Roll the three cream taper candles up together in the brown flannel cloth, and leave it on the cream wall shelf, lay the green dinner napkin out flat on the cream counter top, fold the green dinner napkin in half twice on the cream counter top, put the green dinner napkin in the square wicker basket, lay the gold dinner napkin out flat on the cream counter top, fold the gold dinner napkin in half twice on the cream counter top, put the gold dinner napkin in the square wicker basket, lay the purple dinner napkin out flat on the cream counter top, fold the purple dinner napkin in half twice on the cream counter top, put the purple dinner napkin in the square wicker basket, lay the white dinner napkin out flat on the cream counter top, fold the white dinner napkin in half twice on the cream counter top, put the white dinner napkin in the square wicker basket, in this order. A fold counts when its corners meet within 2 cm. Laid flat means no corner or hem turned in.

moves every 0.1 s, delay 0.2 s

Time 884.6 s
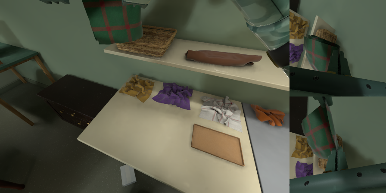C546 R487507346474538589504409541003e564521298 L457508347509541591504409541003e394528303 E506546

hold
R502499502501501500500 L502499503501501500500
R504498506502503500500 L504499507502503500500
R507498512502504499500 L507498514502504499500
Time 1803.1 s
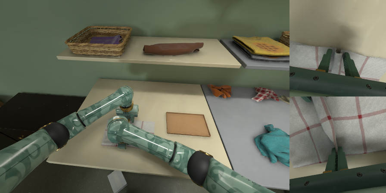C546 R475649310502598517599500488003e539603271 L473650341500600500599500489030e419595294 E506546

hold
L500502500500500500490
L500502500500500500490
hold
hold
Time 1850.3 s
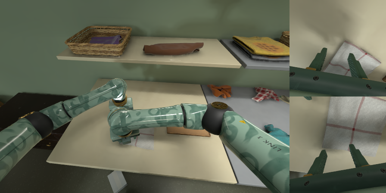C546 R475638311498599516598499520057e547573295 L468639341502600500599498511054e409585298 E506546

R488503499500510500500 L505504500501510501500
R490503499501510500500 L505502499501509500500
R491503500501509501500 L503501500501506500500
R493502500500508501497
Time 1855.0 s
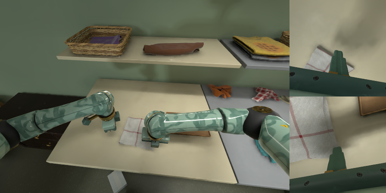C546 R508644308501599511599500488000e577574292 L456637322501600505476495597000e391582289 E506546

L501501493501482498500
R500500500 L502502493501482498500
L502502493500481498500
L503502493500481498500
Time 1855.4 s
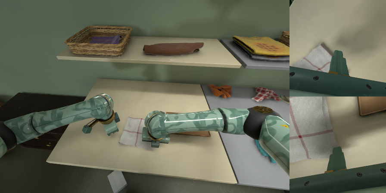C546 R509644308501599511599500488000e577574292 L457638319501600507450495587000e390582288 E506546

L503502494500481499500
L503502494500482499500
L504502494501482498500
L504503494501482498500
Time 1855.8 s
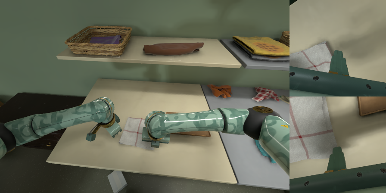C546 R509644308501599511599500488000e577574292 L458639317501600507428496569000e390583287 E506546

L504503495500482498500
L504502495500483499500
L503502495500484499500
L503502496501484499500e502506496
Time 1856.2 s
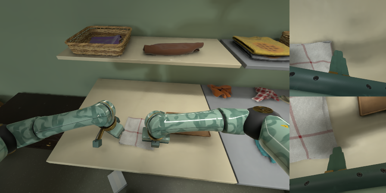C546 R509644308501599511599500488000e577574292 L459640314502600509412498547000e390584286 E506546

L503502497501485498500
L502502497500487498500
L502501498500488499500
L502501499500489499500
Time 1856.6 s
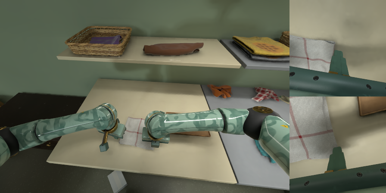C546 R509644308501599511599500488000e577574292 L461641313502599510403499525000e391587286 E506546

L501500499500493499500
L500500499500497500500
hold
hold
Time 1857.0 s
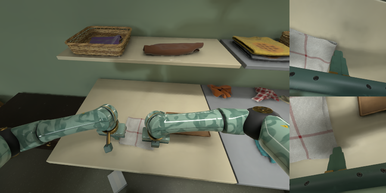C546 R509644308501599511599500488000e577574292 L461642312501599510401500512000e392587285 E506546

R500500497498500500500 L500501500499500500500
R500501495496500500500 L500502499498499500500
R500503493495500501500 L501504499497500500500
R500504491495500501500 L501506499497500500500
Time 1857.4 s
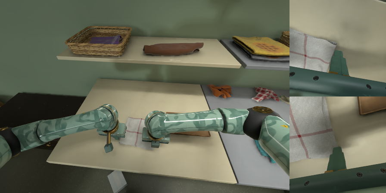C546 R509644307501600509599500488000e577574292 L461642313501600509401500512000e392587285 E506546

R500504490495500500500 L501506499497500501500
R499505489495500500500 L501506499497500501500
R499505491495500501500 L500505500
R500505494496500501500 L500504499
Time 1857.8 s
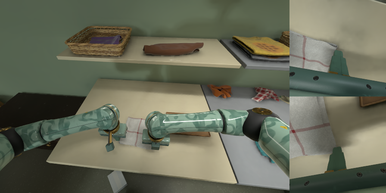C546 R508646304500600501599500488000e577575291 L462645312500600504401500511000e393588286 E506546

R500504497 L500504499
R500504499 L500504500
R500505499 L500503500
R500505499 L500502500
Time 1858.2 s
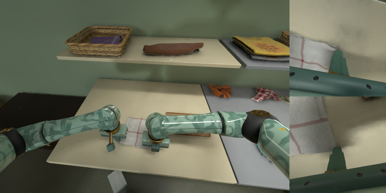C546 R508648302499600497599500488000e577577291 L462647312500600503401500511000e394589286 E506546

R500503500 L500502499
R500504500 L500502499
hold
hold
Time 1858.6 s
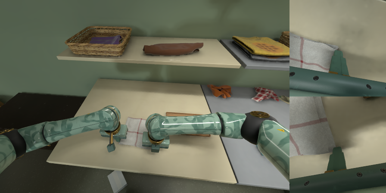C546 R508649302499600497599500488000e577578290 L462648312500600504401500511000e394590286 E506546

hold
hold
hold
L499500501
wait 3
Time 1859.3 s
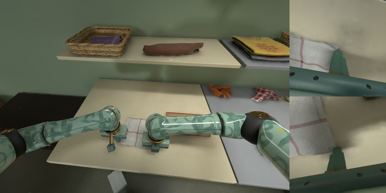C546 R508649302499600497599500488000e577578290 L461648312500600504401500511000e394590285 E506546

L500501500
L500503500
L500504500
L500504500
L501504500
L501503500
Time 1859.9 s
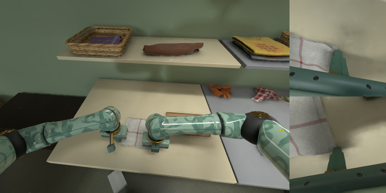C546 R508649302499600497599500488000e577578290 L461649312500600503401500511000e394590285 E506546

hold
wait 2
L501502500
L502502500
L503502500
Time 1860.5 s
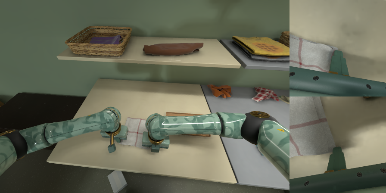C546 R508649302499600497599500488000e577578290 L462650312500600504401500511000e395590285 E506546

L503502499
L504502499
L504502499
L504502499
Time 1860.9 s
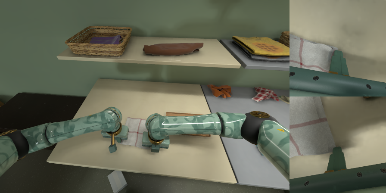C546 R508649302499600497599500488000e577578290 L463650312500600504401500511000e395591285 E506546

L504502499
L503502500
L502502500
L502502500
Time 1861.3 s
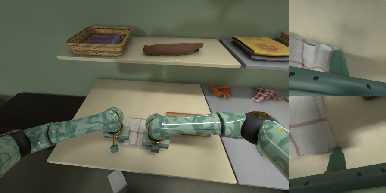C546 R508649302499600497599500488000e577578290 L464650312500600504401500511000e397591286 E506546

hold
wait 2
L500500499
L500497499
L500494500
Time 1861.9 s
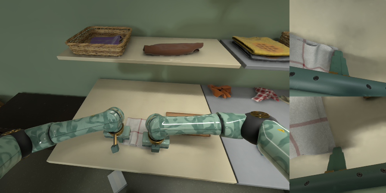C546 R508649302499600497599500488000e577578290 L465650312500600504401500511000e397591286 E506546

L499492501
L499491500
L500491500
L501491499
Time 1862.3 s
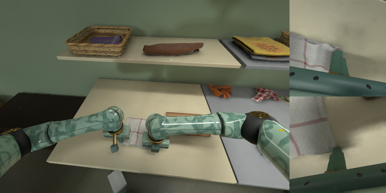C546 R508649302499600497599500488000e577578290 L465648312500600504401500511000e397590287 E506546

L501491499
L501492499
L501495500
L500498500
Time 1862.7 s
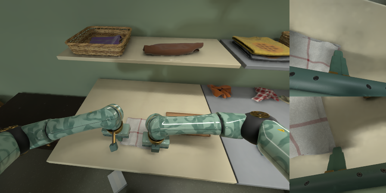C546 R508649302499600497599500488000e577578290 L465644312500600504401500511000e396589288 E506546

L500499500
hold
hold
R500503500
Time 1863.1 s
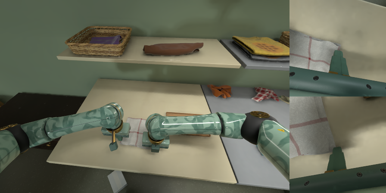C546 R508649302499600497599500488000e577578290 L465642311500600504401500511000e396588289 E506546

R500502500
hold
R499502500
R498502500
R498502500
R497502500
R496502500
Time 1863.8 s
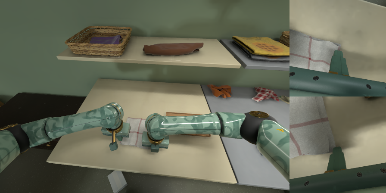C546 R508649302499600497599500488000e577577290 L465642311500600504401500511000e396588289 E506546

R496502500
R497502500
R497502499
R497502499
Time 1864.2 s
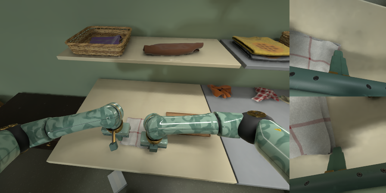C546 R506649302499600497599500488000e575578291 L465642311500600504401500511000e396588289 E506546

R497502500
hold
hold
hold
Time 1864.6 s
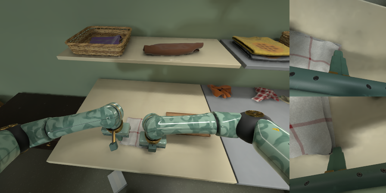C546 R505649302499600497599500488000e574578291 L465642311500600504401500511000e396588289 E506546

R501502499 L497501500
R502502499 L494502500
R504502499 L491503501
R506502499 L489503501
R506502499 L490504501
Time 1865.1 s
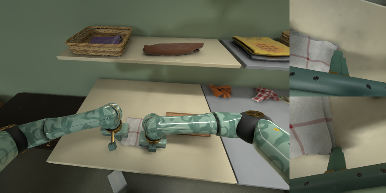C546 R505649302499600497599501488000e574578291 L463643312500600504401500511000e395588288 E506546

R506502499499500499500 L492505500
R505502499 L496506500
R504502499 L499507500
L501507500
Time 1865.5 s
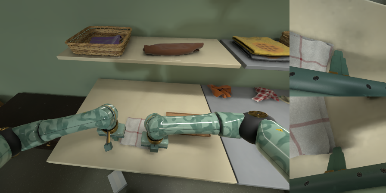C546 R507649302499600497599500488000e576578291 L459645312500600504401500511000e392587286 E506546

L501507500
R502502500 L500507500
L500505500
L502502499
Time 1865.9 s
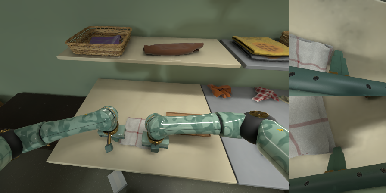C546 R508649302499600497599500488000e576577290 L460648312500600503401500511000e393589285 E506546

hold
L502500500
L503500500
L503500500
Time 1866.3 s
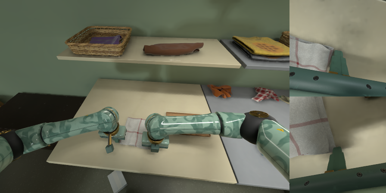C546 R508649302499600497599500488000e577577291 L460649312500600504401500511000e393589284 E506546

L503499499
hold
L502498500
L503498500
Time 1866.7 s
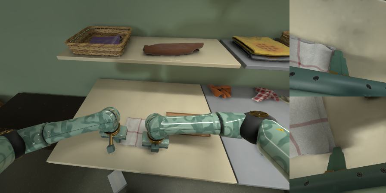C546 R508649302499600497599500488000e577577290 L461649312500600504401500511000e394590285 E506546

L503498500
L502498499
hold
L501499500
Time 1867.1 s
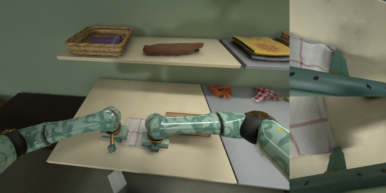C546 R508649302499600497599500488000e577577290 L462648312500600504401500511000e395590285 E506546

L502498500
hold
hold
hold
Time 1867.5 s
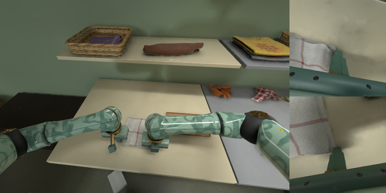C546 R508649302500600497599500488000e577577290 L463648312500600504401500511000e395590286 E506546

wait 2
R501499500 L499499500
R501496500 L498498500
R501492500 L498497500
R500490500500500501500 L498497500
R498491501501500504500 L499496500500500499500
R496492503502500507500 L500495500500500498500
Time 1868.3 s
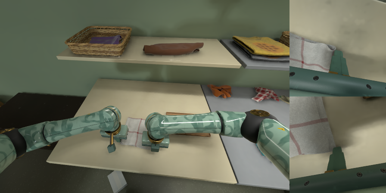C546 R508648302500600496599500488000e577576291 L462647312500600504401500511000e394589286 E506546

R494493505502500509500 L502495499500500497500
R492494506503500511500 L503495499
R490495507503500512500 L502495499500500498500
R490496507503500512500 L502496499499500498500
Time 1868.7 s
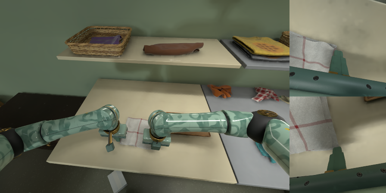C546 R507644303491600499599509489000e581576290 L462645312503600503401502511000e393588285 E506546

R490499506502500511500
R489500506502500510500 L500499500500500499500
R489502506503500509500
R489502507503500508500
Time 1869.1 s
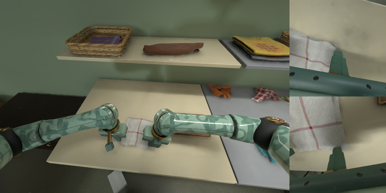C546 R502643306474597503596526489000e585579286 L463644311505600503401505511000e393588285 E506546

R492502505502500507500
R494500503502500506500
R497500501
L500500499
